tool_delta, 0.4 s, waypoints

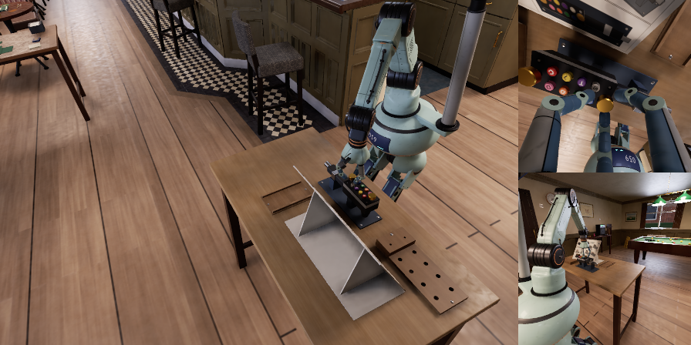R 275 868 905, 0 100 0, -31 0 95, 34, tips 0 -25 147, 22 12 147, -21 12 147. Base. Camera 1003, -5 67 74, 100 8 0

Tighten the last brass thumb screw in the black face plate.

R500500500500501398501t500500500i501500500m500500500 B500500500
